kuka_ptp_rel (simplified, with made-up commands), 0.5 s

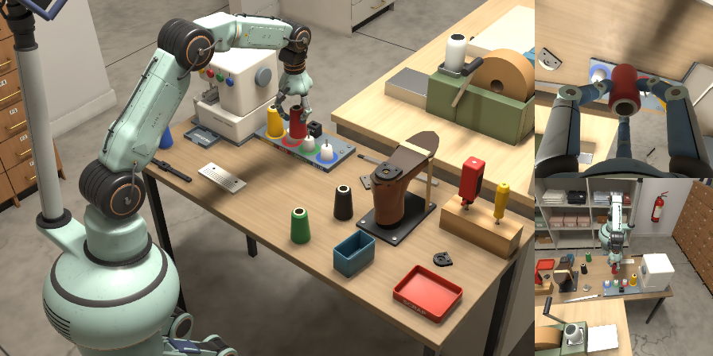R joints 5 30 75 0 66 -80, 561 -52 977, -1 -1 -100, 26 97 -1, 39, tips 0 -26 146, 24 14 146, -24 14 146. Torso joints 230. Base. Camera -588 -1104 2025, 54 56 -63, 68 -73 -7

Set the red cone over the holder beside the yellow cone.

PTP_REL {A1 -6.76, A2 8.65, A3 -15.93, A4 -1.16, A5 7.28, A6 7.05}
GRIP(23.6)
